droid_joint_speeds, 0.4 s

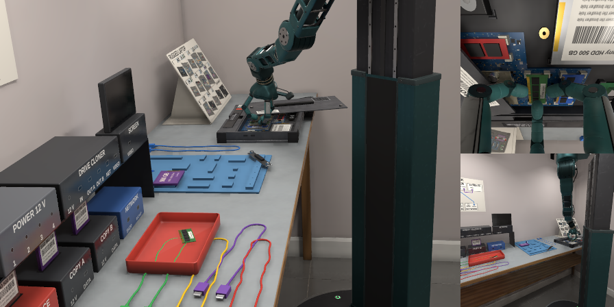R joints 99 36 39 -32 -54 -95, -21 -526 27, 18 -18 -97, 96 26 12, 24, tips 0 -25 137, 22 13 137, -9 5 130. Torso joints 784. Base. Camera 1215 1138 602, -53 -79 -31, -82 57 -6

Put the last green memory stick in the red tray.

[0.00, -0.03, 0.10, 0.03, -0.06, -0.05, 0.94, 0.000, -0.003, 0.004, 0.006, 0.004, 0.004, -0.005, 0.003, 0.002, 0.000, 0.000, 0.000, 0.000]
